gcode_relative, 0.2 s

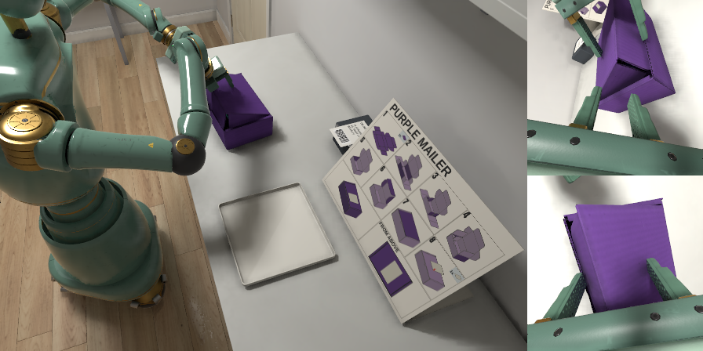R 543 7 109, 32 30 -90, 93 7 36, 84. L 524 132 124, 52 -75 -41, -52 10 -85, 37. Base. Camera 393 -888 828, 20 59 -79, 95 -32 0

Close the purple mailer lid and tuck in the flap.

T1 G91 G1 X0.0 Y0.0 Z0.0 A0.0 B0.0 C0.0 S84.4
T2 G91 G1 X0.2 Y7.0 Z3.7 A0.2 B1.4 C0.4 S37.3
